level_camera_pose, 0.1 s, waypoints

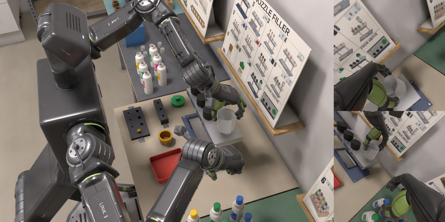R 115 894 570, -1 100 0, 81 1 59, 45, tips 15 17 124, 24 77 125, 7 77 125, -10 40 65, -21 39 59. L 152 899 786, -1 100 0, -99 -1 -16, 63, tips 15 -8 125, 24 -86 125, 6 -86 125, -10 -40 66, -21 -39 60. Base. Camera 1151, -4 74 67, 100 5 0
R529724393499600500581501559045t500500500i500500500m500500500r500500500l500500500 L538725447499600500401499484063t500500500i500500500m500500500r500500500l500500500 B500500500

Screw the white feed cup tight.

R529723393499600500581501559045m500501500 L538725446498600500420498440060t500498500i500503500m500503500l500499499
